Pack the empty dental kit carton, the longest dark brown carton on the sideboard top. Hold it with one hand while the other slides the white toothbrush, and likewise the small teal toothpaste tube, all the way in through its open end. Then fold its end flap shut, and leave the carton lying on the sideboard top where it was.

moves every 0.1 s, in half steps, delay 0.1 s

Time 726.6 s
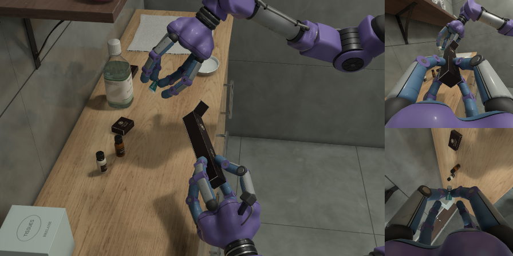C538 R482661503436569467567530433040t500485677i516502677m500544685r456500685 L509672436472479593582443512027t500526679i525500680m500479679r474500680

R547504463533434535500 L475512536
R544508464526442530500 L484508521
R532508471518458521500
R519504481509476513500
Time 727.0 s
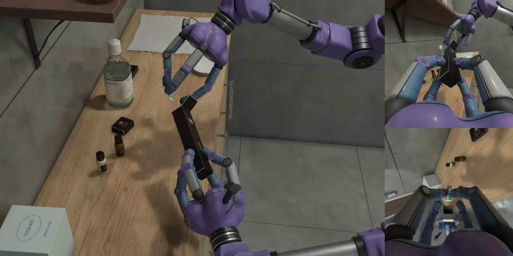C538 R492661496438563453578558476040t500485677i516502677m500544685r456500685 L504674443471479593581443512027t500526679i525500680m500479679r474500680

R508502491
Lt501491495i487503494r511502494
hold
hold
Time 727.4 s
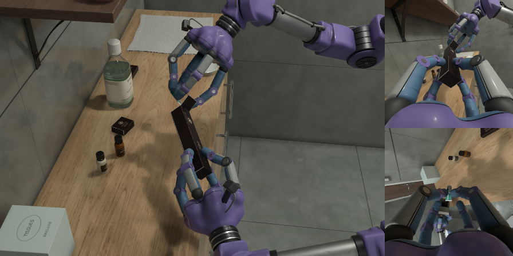C538 R493662494439562451577561482040t500485677i516502677m500544685r456500685 L504674443471479593581443513027t500526679i525500680m500479679r474500679

L500500500
hold
Rm500504499r496500499
hold
Rm500504499r496500499
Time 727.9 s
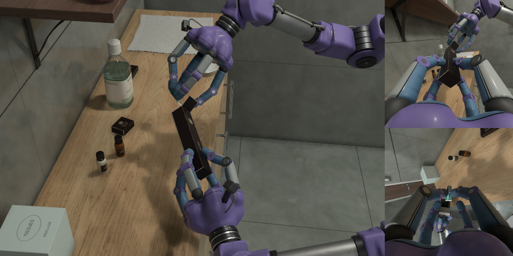C538 R493662494439562450577561482042t500485677i516502677m500546685r454500685 L504674443471479593581443513027t500526679i525500680m500479679r474500679

Rm500504499r496500499
Rm500504499r496500499
Rm500504499r496500499
Rm500504499r496500499
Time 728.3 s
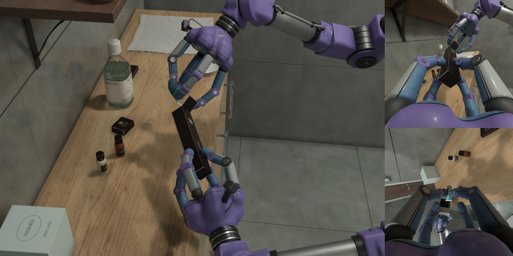C538 R493662494439562451577561482046t500485677i516502677m500550684r450500684 L504674443471479593581443513027t500526679i525500680m500479679r474500679

Rm500505499r495500499
hold
hold
hold
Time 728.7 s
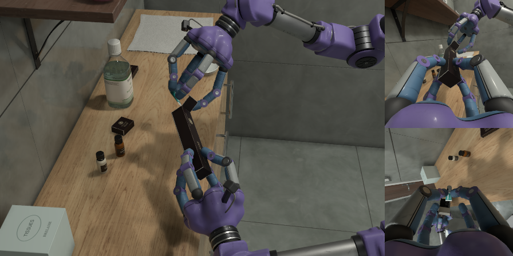C538 R493662494439562451577561482052t500485677i516502677m500556683r444500682 L504674443471479593581443513027t500526679i525500680m500479679r474500679

R502500497496502495500
R503500492491506492500
R503500488486512489500
R504500482482514487500 Lt501491496i487502494m500507497r511502496
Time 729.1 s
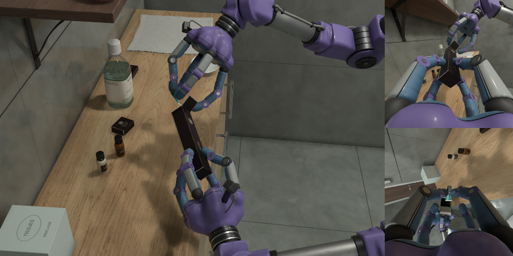C538 R494662493440562449579556475052t500485677i516502677m500556683r444500682 L504674443471479593581443513027t500526679i525500680m500479679r474500679

R506502475488510490500
R508504472
R508506472498502499500
R508506472
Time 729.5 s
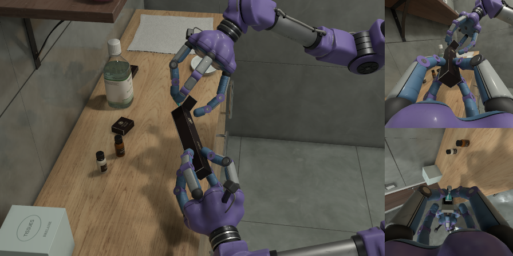C538 R495663487440562449580551468052t500485677i516502677m500556683r444500682 L504674443471479593581443513028t500526679i525500680m500479679r474500680

R506506471
R509506470
R508506472
R507504474
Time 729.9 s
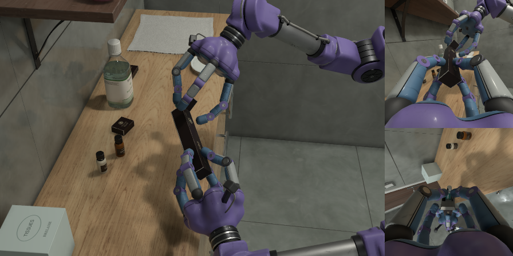C538 R497664482440562449580551468052t500485677i516502677m500556683r444500682 L504674443471479593581443513028t500526679i525500680m500479679r474500680

R505504477
R505504484
R504502490
Rm500507500r493500500
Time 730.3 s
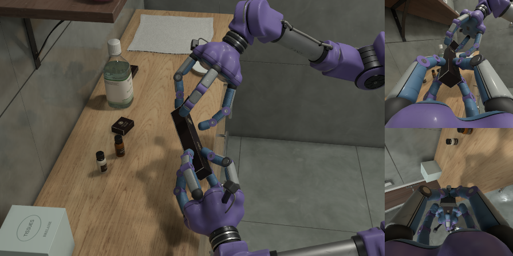C538 R498664478440562449580551468051t500485677i517500678m500556683r444500682 L504674442471480593581443513027t500526679i525500680m500479679r474500680

Rt500502499i492499496
Rm500507500r493500500
Rm500507500r493500500
Rt500501500i496500498m500502500r498500500
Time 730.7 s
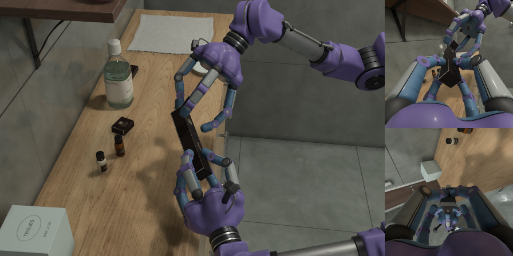C538 R498664478440562449580551468059t500485677i517500678m500564683r436500682 L504674442471480593581443513027t500526679i525500680m500479679r474500680

Rt500501500i500500499m500497500r503500500
Rt500498500i502500500m500498500r502500500
Rt500495500i504500500m500501500r499500500
Rt500481501i518500501m500506499r494500499
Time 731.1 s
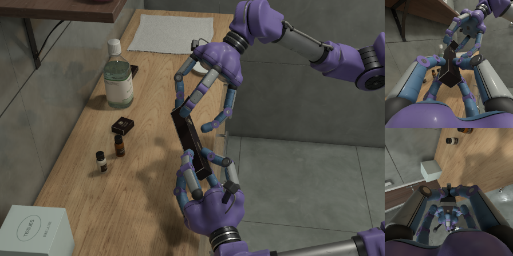C538 R498664478440562449580551468061t500483677i519500678m500563683r437500682 L504674443471479593581443513028t500526679i525500680m500479679r474500680

Rt500464502i538501500m500514497r486500497
Rt500474500i533500500m500508497r492500497
Rt500482500i519500500m500500498r500500498
Rt500494500i505500501m500492499r508500499
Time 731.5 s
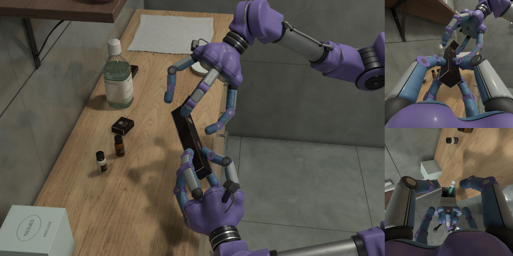C538 R498664477440562449580551468102t500451678i553500678m500572680r428500680 L504674443471479593581443513028t500526679i525500680m500479679r474500680

Rm500490500r510500500
Ri499500500m500489499r511500499
Ri499500500m500489499r510500499
Rm500490500r510500500
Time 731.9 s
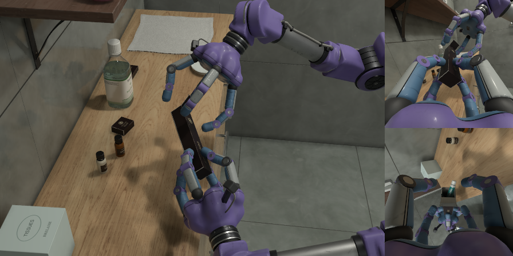C538 R498664477440562449580551468093t500447679i553500679m500560679r440500679 L504674443471479593581443513028t500526679i525500680m500479679r474500680

Rm500493500r507500500
hold
hold
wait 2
R499500502495502497500
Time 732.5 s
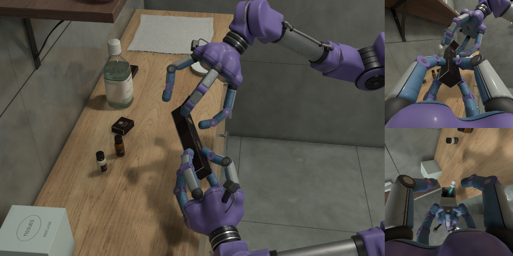C538 R498664477440562449580551468086t500447679i553500679m500553679r447500679 L504674443471479593581443513028t500526679i525500680m500479679r474500680

R501500503488504490500
R501500506478508482500
R502500508469512474500
R501502513462514467500
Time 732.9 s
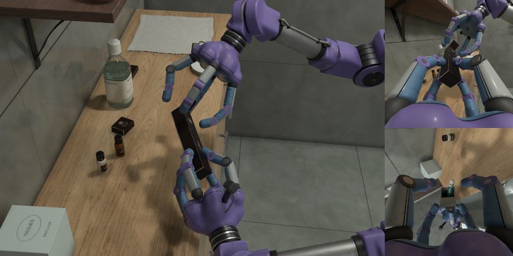C538 R498664478445561443583535457086t500447679i553500679m500553679r447500679 L504674443471479593581443513028t500526679i525500680m500479679r474500680

R503502514459516460500
R503500514460516458500
R501500513461514457500
R501502513464512459500
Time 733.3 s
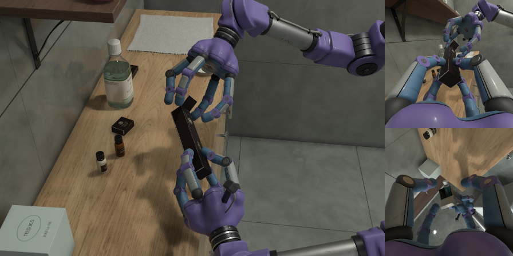C538 R499664480454558433583500444086t500447679i553500679m500553679r447500679 L504674443471479593581443513028t500526679i525500680m500479679r474500680

R502502508470510462500
R506500494481508474500
R509500482491504487500
R511500474
